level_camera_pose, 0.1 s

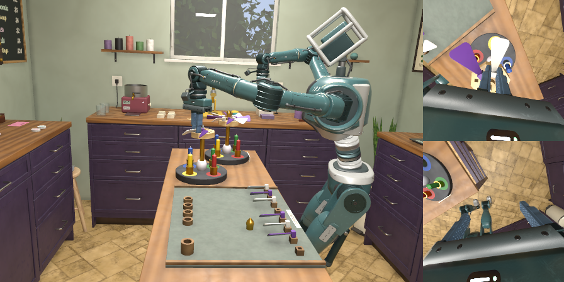R 269 228 1863, 0 100 0, 24 0 97, 110. L -46 287 1324, 0 100 -1, -74 1 67, 12. Base. Camera 1368, 1 24 97, 100 -4 0
R567557716500600500524500597110 L489572581500600499426501567012 B500500500

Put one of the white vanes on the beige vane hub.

L489572581500600499427501568000
